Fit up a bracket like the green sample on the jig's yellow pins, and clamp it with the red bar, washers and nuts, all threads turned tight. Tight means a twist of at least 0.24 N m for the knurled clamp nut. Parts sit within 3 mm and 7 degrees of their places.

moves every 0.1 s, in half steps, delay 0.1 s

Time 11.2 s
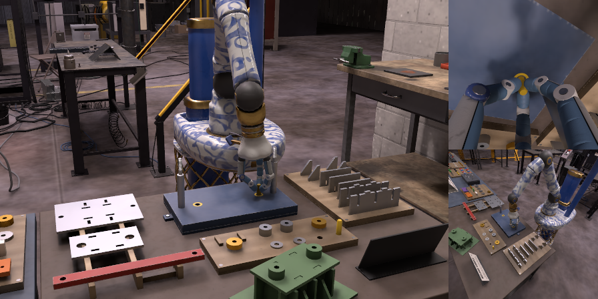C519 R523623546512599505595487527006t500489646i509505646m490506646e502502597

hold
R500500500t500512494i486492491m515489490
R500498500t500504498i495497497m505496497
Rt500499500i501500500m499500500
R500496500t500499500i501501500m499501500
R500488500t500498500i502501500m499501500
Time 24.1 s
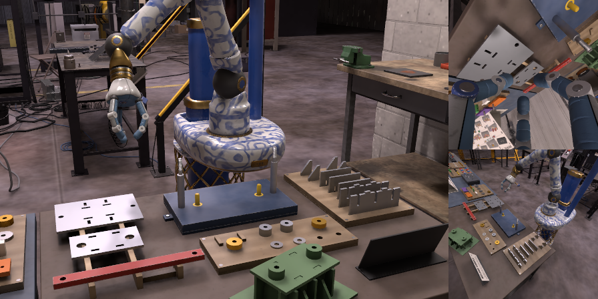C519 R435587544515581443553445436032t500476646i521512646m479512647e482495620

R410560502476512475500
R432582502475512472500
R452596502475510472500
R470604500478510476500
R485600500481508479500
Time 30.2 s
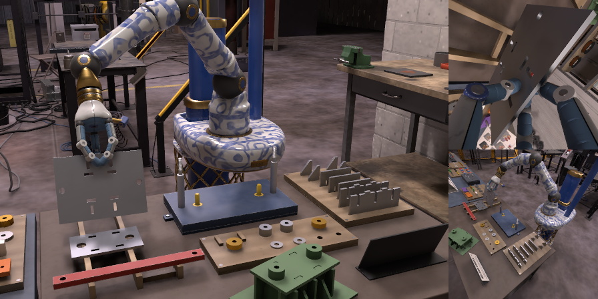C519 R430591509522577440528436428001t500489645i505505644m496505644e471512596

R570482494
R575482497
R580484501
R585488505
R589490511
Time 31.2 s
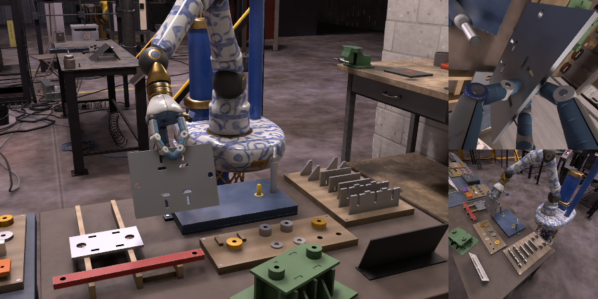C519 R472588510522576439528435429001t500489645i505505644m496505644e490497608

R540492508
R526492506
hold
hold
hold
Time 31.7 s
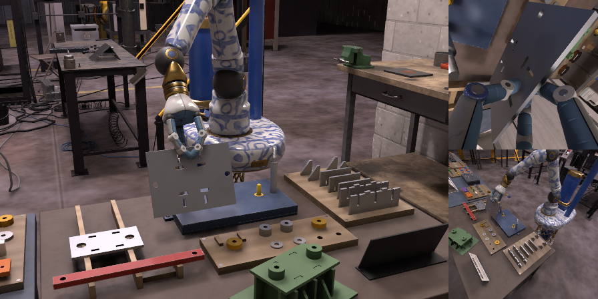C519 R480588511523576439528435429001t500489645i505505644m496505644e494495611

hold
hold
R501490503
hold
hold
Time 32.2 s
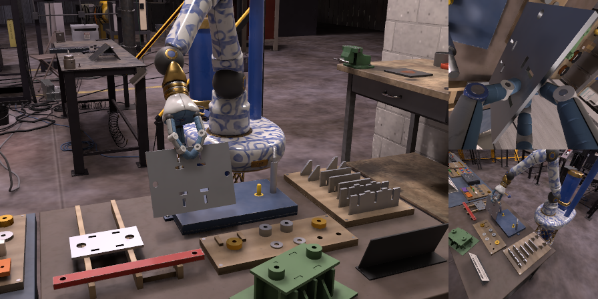C519 R480588511523576440528435429001t500489645i505505644m496505644e494496611

hold
B500502500
B498510499
B495520498
B492529497
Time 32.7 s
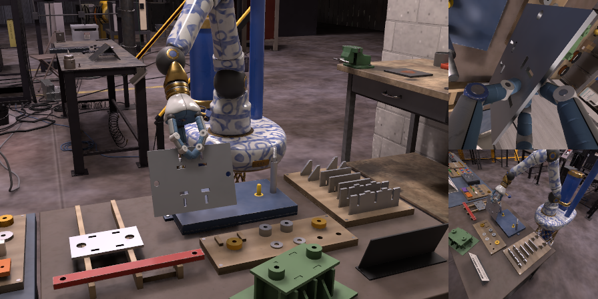C519 R482588512523576440527436429001t500489645i505505644m496505644e495495612

B490536496
B489541496
R500490504 B489542496
B490540496
B491535496
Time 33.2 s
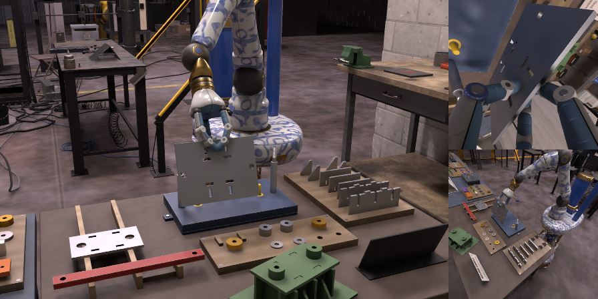C519 R497588525522576439527435428001t500489645i505505644m496505644e510495623

B493527497
B496517498
hold
hold
hold
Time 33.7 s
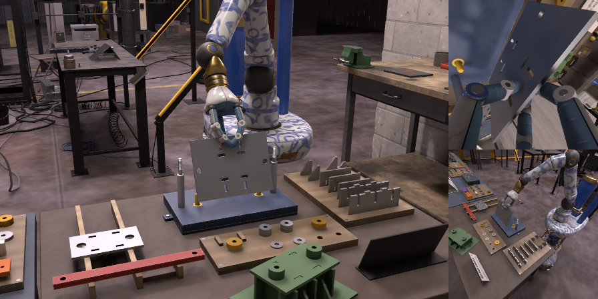C519 R504588531521576439526435428001t500489645i505505644m496505644e520495630

hold
hold
hold
R500500504
R504510506
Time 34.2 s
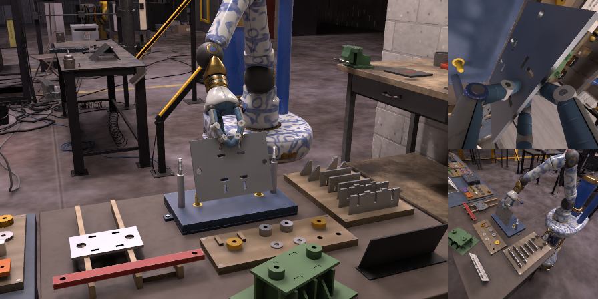C519 R504588531521576439526435428001t500489645i505505644m496505644e520495630

R506518507498498499500
R506522507
R506524507498498499500
R508524508498498499500
R504518506
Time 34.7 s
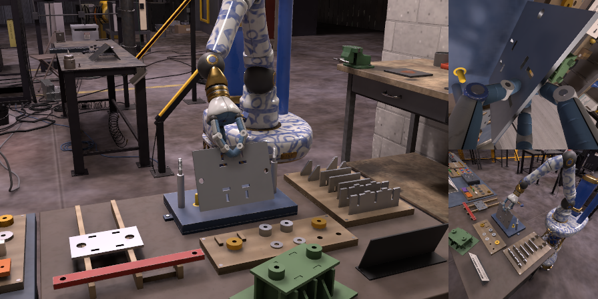C519 R505595532522576439527435429001t500489645i505505644m496505644e518497628

R501512507
R498506510
R495504517
R490510528
R487518538
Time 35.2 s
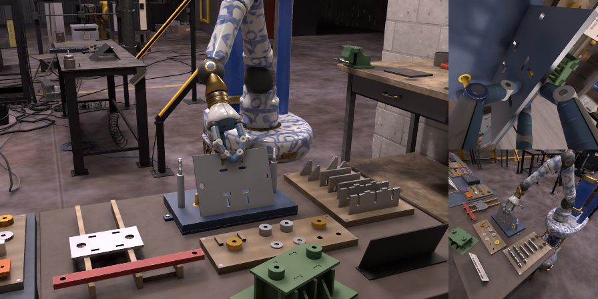C519 R505599534523576439527435429001t500489645i505505644m496505644e517498627

R484524543
R484530543
R486538540
R487540536
R491532527
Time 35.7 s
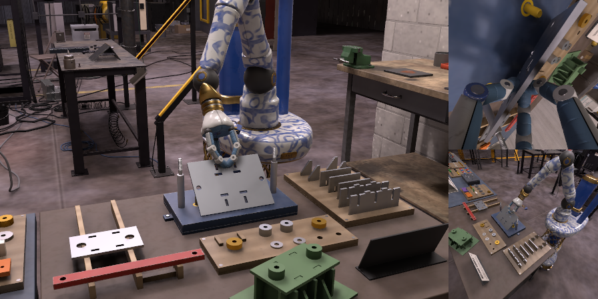C519 R501608545523575438527434430001t500487646i505504643m496504643e513498628

R495522517
R498510510t500532477
R500502504
R501498503504500502500
hold
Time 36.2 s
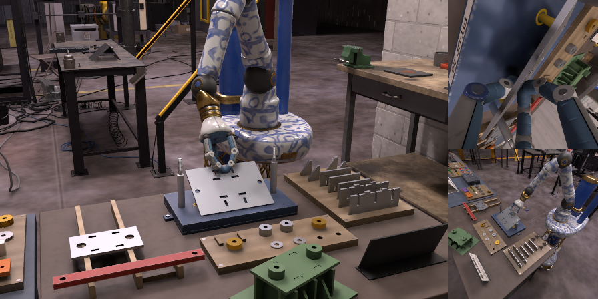C519 R500612547523575438527434430001t500485647i505504643m496503643e511499626

hold
R500502504500500500500
R500508506496500498500
R500512511494500498500i471483471
R500514511494500498500
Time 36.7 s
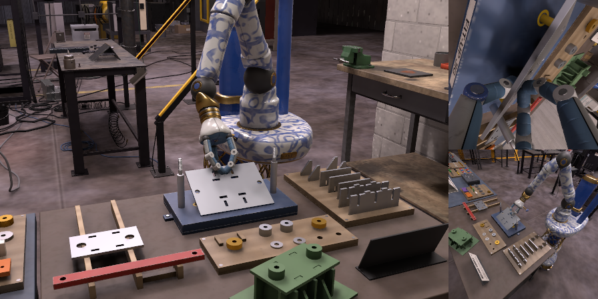C519 R499613548524573436526432432002t500485647i505503643m496503643e510500626

R500514511493500497500
R498514510493498497500
R499514508491498496500
R499514508491500496500
R499518508491500496500
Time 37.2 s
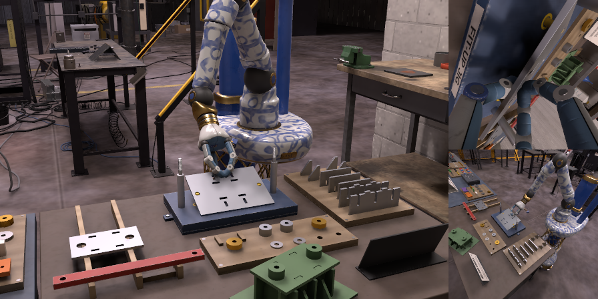C519 R499616549527565429524424439002t500485647i505504643m496504643e505503623

R500520506493500497500
R498520506494500498500
R498520506496502498500
R500522506498500499500
R500520506500500500500
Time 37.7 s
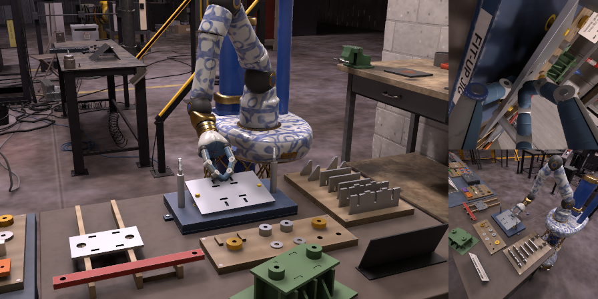C519 R499620550528557423521418447002t500485647i505505643m496504642e500507619

R500518506500500500500
R498514504500500500500
R498510504
Rm528482472
hold
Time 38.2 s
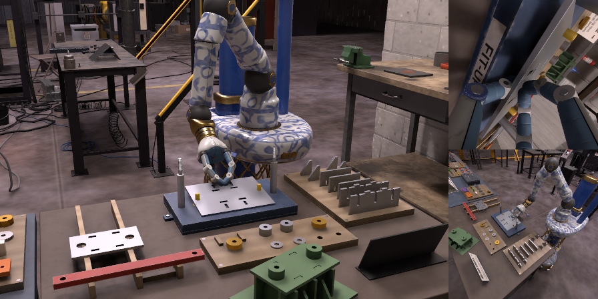C519 R499623550529554421520416450002t500485647i505504643m496504642e497511616

hold
R499500502504500502500t500531479i474483475m526483476
Rt500518489i486491489m513491490
R500498500t500503497i503501501m495501501
R499496502t500497500i510505504m488505505
R497496507
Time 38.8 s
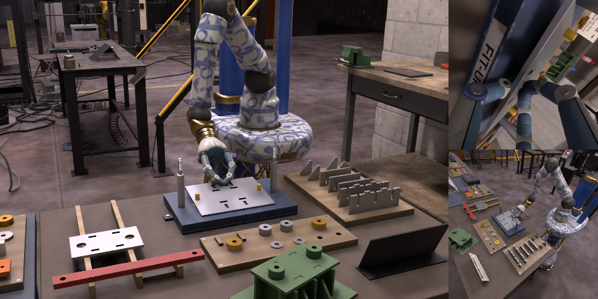C519 R499623550529554421520416450004t500484647i506505643m495504642e496512615

R496498516t500498499m492504503
R493498521
R493498523
R493498523i501500500
R492498525
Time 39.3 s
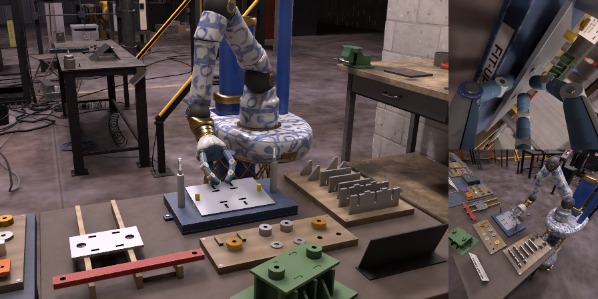C519 R498623554529555422520417449020t500481646i515509647m485509646e496510617

R489498526t500501500
R491498522
R492490518
R495484517
R497486512
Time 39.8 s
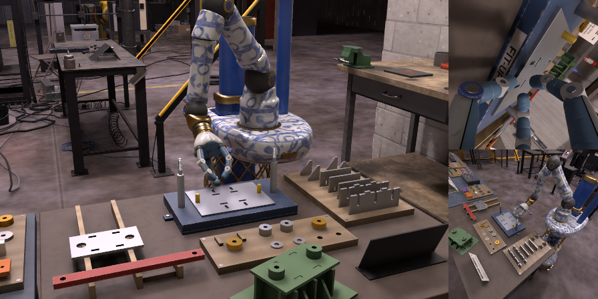C519 R495622560529555422520417449020t500482646i516509647m484509646e495509620

hold
hold
hold
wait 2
R500502500e491502505
Re491502505
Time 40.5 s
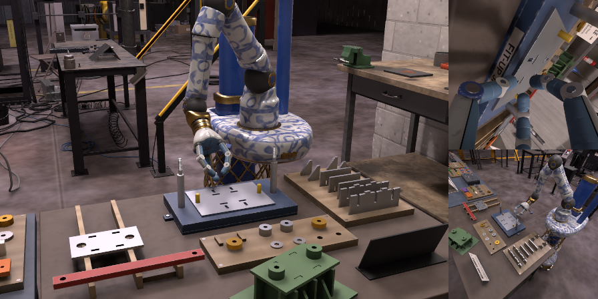C519 R495620561529555422520417449020t500482646i516509647m484509646e496508621

hold
hold
R504488502504500500500
R512474503512500503500t500499500i501500500m499500500
R538468507521500507500
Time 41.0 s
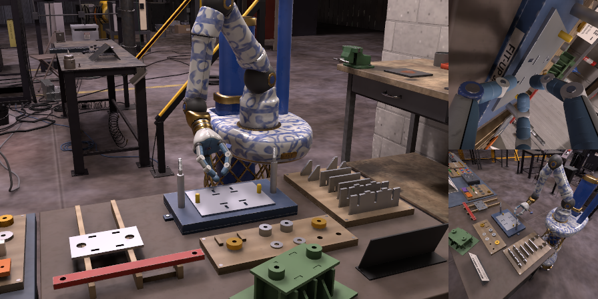C519 R495620561529556422520417448020t500482646i516509647m484509646e496507623

R567468511528500510500
R587476515532500511500
R601484518534500512500
R605490518536498513500
R604490520534498512500
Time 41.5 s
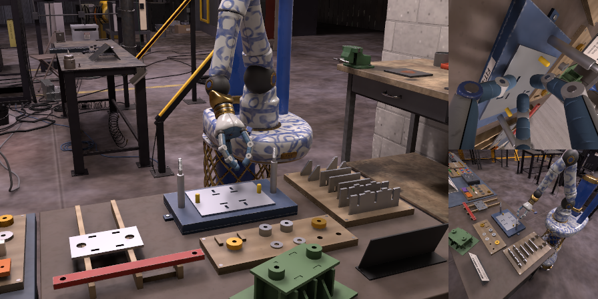C519 R513614565523575438526434429022t500481646i516509647m484509646e516494635

R589490515528500512500
R573492511524500510500
R566494508521500507500
R570496509524500506500
R575494512525500508500
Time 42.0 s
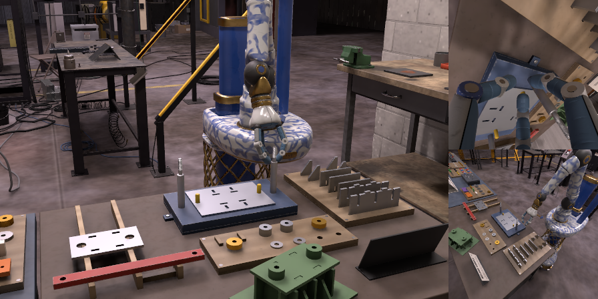C519 R535612570515590459532456416022t500481646i516509647m484509646e528490644

R581494514527500509500
R591492516530500510500
R597496516534500512500
R592506514533500514500
R575518512530502510500
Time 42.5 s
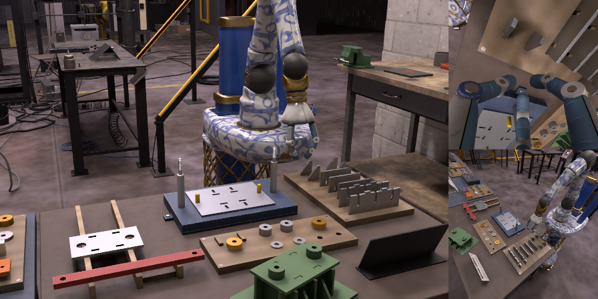C519 R557611574507598483536482408022t500481646i516509647m484509646e540492641

R545522506521502507500e544522457
R520522500512500503500e529518471
R505512498
R501504498
R500500500501500498500
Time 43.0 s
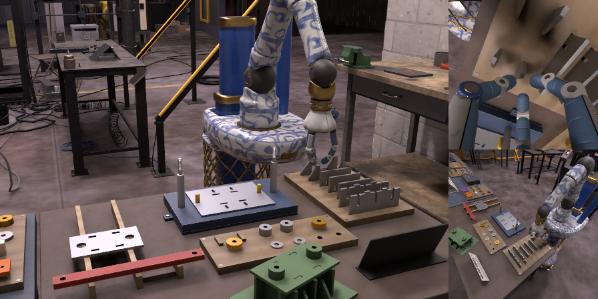C519 R568615576500600499536499407022t500481646i516509647m484509646e549496632

hold
hold
R497510501
R497522501
R498536499
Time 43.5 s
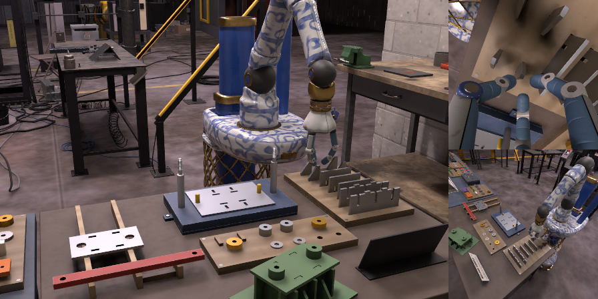C519 R568616576501600500536499407022t500481646i516509647m484509646e549497631

R500542500t500502500i497499500m502499500
R500540500499500502500t500504500i496498500m504498500
R499530502t500504500i496498500
R499516502t500504500i495497500m504498500
Rt500504500i495497500m504498500
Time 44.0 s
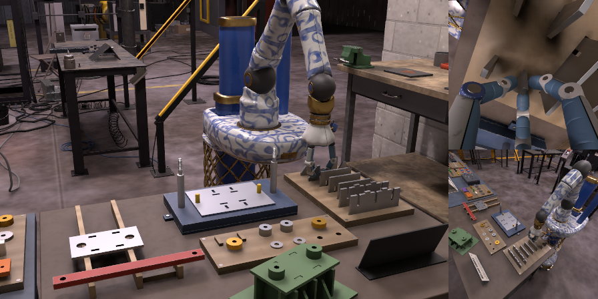C519 R568626576500600500536500407015t500484646i514508647m486508647e552500626

Rt500504500i495497500m504498500
Rt500499500i495497500m504498500
Rt500499500i500500499m505497500
Rm505497500
Rm505497499
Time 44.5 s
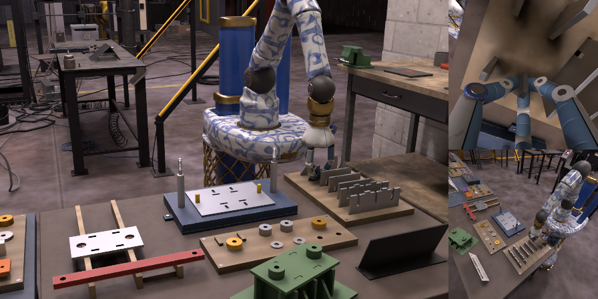C519 R568626576500600499536499407008t500485647i508505647m491506647e553500625

R500500500t500504498i495497498m504497497
Rt500510495i488492494m509493493
Rt500515492i482489489m515490488
R500498500t500516492i482489488m516489488
R500486500m517490487
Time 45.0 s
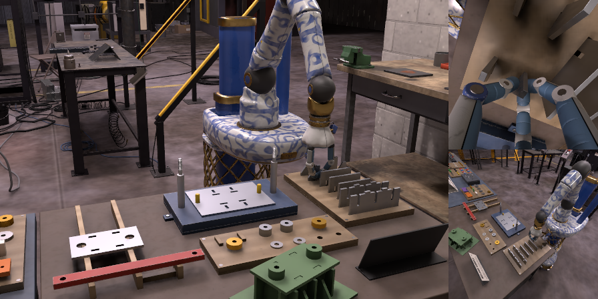C519 R568626576500600499536499407002t500486646i506504645m494503646e553500625

R498472499500496500500t500514493m517490488
R484464498500486500500
R467462495500476500500
R443468491500468500500
R422480489500462500500
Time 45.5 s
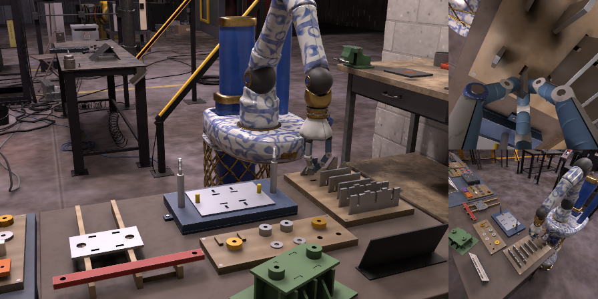C519 R564620576500600499544499410001t500487646i506504645m495503646e548497629

R411488485499462502500
R407494483501462503500
R411494480501460503500
R412494477499460502500
R416494472499462502500
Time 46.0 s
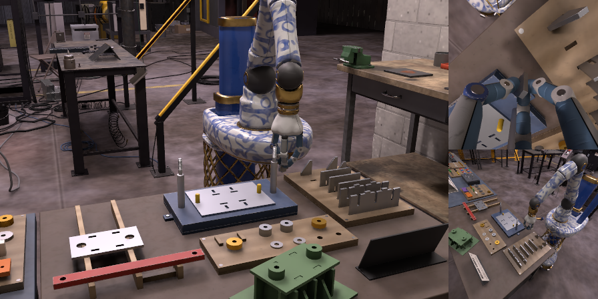C519 R542616571500600499572499431001t500487646i506504645m495503646e538496629

R422494470499462502500
R426496465498462504500
R430494460498462504500
R436494456499462502500
R438494451499460502500
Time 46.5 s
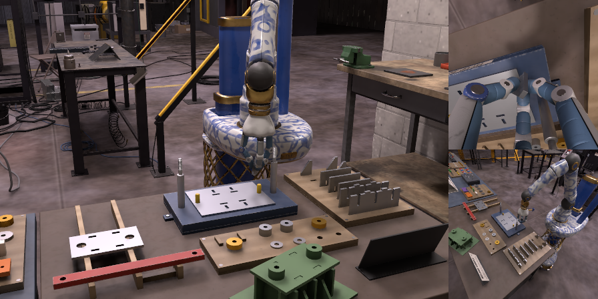C519 R522615563499600498592500460001t500487646i506504645m495503646e530498623

R444496447499460502500
R451496441498462504500
R458496435498462504500
R465496427499462502500
R473496419499462502500
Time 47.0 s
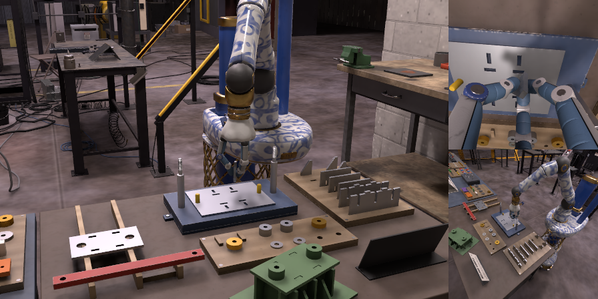C519 R508614548498600498600502495001t500487646i506504645m495503646e522504614

R479498415498462504500
R487508423498462504500
R492520436497464501500
R497528460497474501500
R499528482497486501500
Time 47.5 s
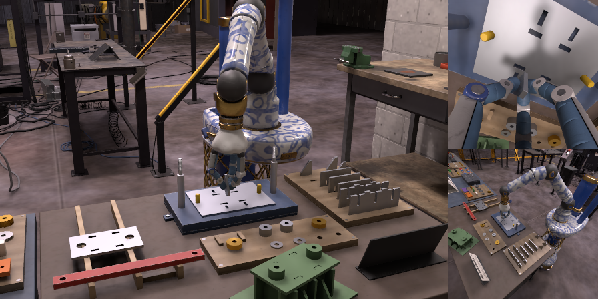C519 R503615528497600497596504529001t500487646i506504645m495503646e517517601

R501518498499494502500
hold
hold
R500498500498500499500
hold
